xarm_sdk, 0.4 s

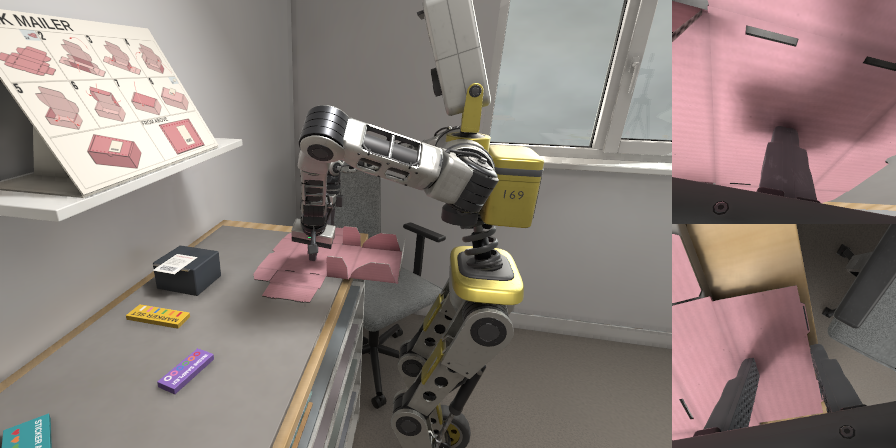R 434 -218 24, 1 9 -100, -1 -100 -9, 48. L 425 23 30, 14 -41 -90, 99 5 13, 0. Base. Camera 136 1031 543, 20 -91 -37, -98 -22 1
right.set_servo_cartesian([434.3, -218.0, 24.5, -174.7, -0.3, -0.3])
right.set_gripper_position(367)
left.set_servo_cartesian([424.5, 23.3, 29.7, 171.7, 24.4, 89.7])
left.set_gripper_position(0)
base.move(0.0, 0.0, 0.0)

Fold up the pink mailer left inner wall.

right.set_servo_cartesian([434.6, -208.1, 43.3, -174.1, -0.2, -0.1])
right.set_gripper_position(349)
left.set_servo_cartesian([424.7, 22.9, 19.0, 172.4, 24.3, 89.9])
left.set_gripper_position(2)
base.move(0.1, 0.1, 0.0)
